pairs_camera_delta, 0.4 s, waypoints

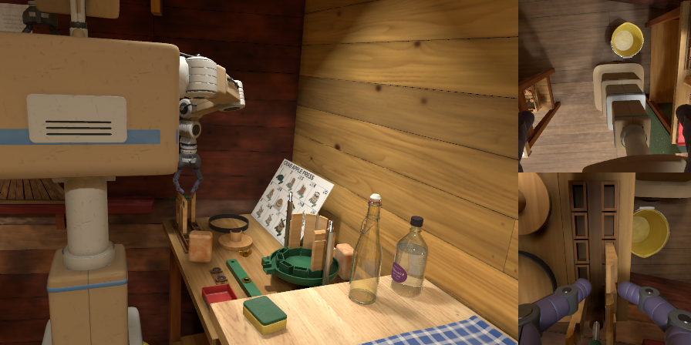R -270 67 1558, -7 96 25, -94 2 -33, 24, tips 0 -20 146, 0 20 146. L -659 -348 1259, -6 97 25, 94 -3 34, 126, tips 0 75 146, 0 -74 147. Base. Camera 1476, 6 -97 -25

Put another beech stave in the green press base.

R: position x=-9 y=+14 z=+10 rotation rx=+0.3 ry=-2.1 rz=-0.8 grip=-1 index index_x=+0 index_y=+0 index_z=+0 | L: position x=+1 y=+0 z=-1 rotation rx=-0.1 ry=+0.0 rz=+0.0 | base forward=+0 left=+0 turn_left=+0.0
